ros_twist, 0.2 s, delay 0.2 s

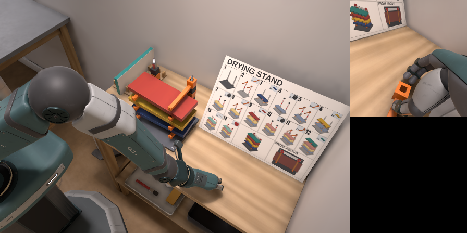R 480 414 29, -10 35 -93, 96 27 0, 45, tips 15 17 124, 23 77 125, 6 77 125. Base. Camera 609 40 874, -35 50 -79, 82 57 1

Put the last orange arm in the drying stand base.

twist: {linear: {x: 0.001, y: -0.001, z: -0.002}, angular: {x: 0.00, y: 0.00, z: 0.00}}
gripper: {position: 0.045}
thumb: {thumb_x: 0.000, thumb_y: 0.000, thumb_z: 0.000}
index: {index_x: 0.000, index_y: 0.000, index_z: 0.000}
middle: {middle_x: 0.000, middle_y: 0.000, middle_z: 0.000}
cmd_vel: {linear: {x: 0.000, y: 0.000}, angular: {z: 0.00}}
